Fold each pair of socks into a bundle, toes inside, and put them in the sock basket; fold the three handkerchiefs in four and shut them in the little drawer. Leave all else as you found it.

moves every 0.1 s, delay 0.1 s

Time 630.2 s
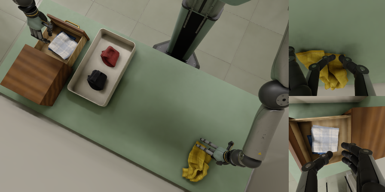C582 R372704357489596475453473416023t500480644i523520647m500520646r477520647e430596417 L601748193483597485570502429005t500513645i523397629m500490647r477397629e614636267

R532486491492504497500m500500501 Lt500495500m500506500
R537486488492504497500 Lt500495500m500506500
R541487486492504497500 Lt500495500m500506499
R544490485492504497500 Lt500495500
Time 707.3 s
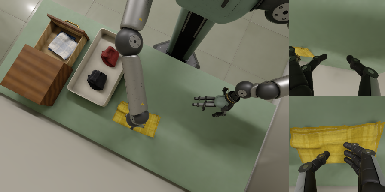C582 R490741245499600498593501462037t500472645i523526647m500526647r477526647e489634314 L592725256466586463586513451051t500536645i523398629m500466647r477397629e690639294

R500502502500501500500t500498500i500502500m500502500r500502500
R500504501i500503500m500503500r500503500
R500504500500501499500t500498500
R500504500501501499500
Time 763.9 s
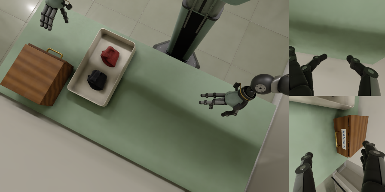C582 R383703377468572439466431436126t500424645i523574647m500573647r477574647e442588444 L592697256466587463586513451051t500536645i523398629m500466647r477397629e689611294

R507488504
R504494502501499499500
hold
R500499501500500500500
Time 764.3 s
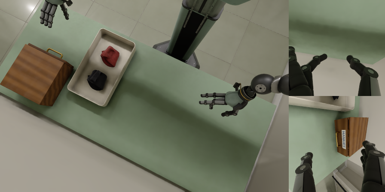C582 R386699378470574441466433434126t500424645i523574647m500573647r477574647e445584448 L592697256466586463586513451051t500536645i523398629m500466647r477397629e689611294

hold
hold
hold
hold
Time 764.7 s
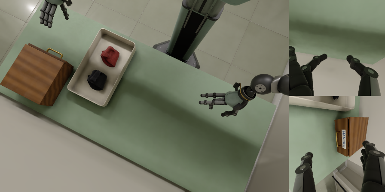C582 R385699378469574441465433434126t500424645i523574647m500573647r477574647e445584448 L592697256466586463586513451051t500536645i523398629m500466647r477397629e689611294

hold
hold
hold
hold
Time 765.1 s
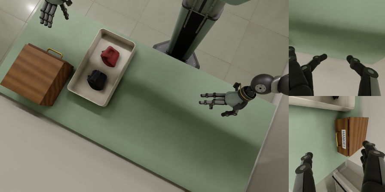C582 R385699378469574441465433434126t500424645i523574647m500573647r477574647e445584448 L592697256466587463586513451051t500536645i523398629m500466647r477397629e689611294

done
